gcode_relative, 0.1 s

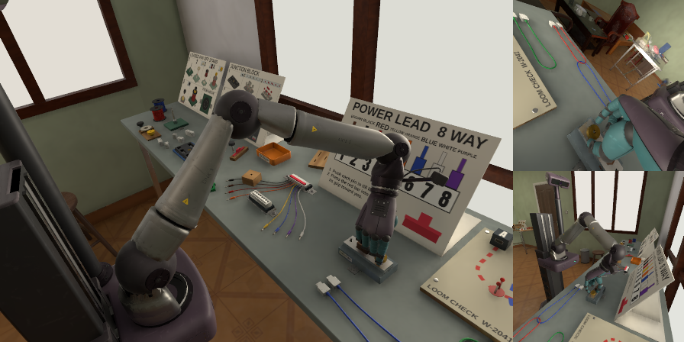R 527 -186 60, 1 -2 -100, -88 -48 0, 18, tips 15 24 124, 15 70 126, 6 43 74, -10 40 66, -22 39 60. Base. Camera 70 -522 650, 38 75 -53, 85 -52 -12

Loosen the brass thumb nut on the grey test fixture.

G91 G1 X-0.1 Y-0.3 Z-2.1 A0.1 B0.5 C-10.0 S18.0
